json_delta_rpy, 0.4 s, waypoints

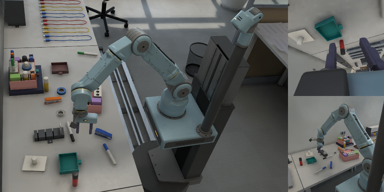R 598 157 154, 6 27 -96, -97 23 0, 46. Base. Camera 774 1123 1313, -32 -67 -67, -94 28 16

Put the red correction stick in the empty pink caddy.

{"arm": {"position": {"x": 53.3, "y": 147.2, "z": -9.7}, "rotation": {"roll": -0.5, "pitch": -0.1, "yaw": -1.3}}, "base": {"forward": 0.0, "left": -0.1, "turn_left": 0.0}}
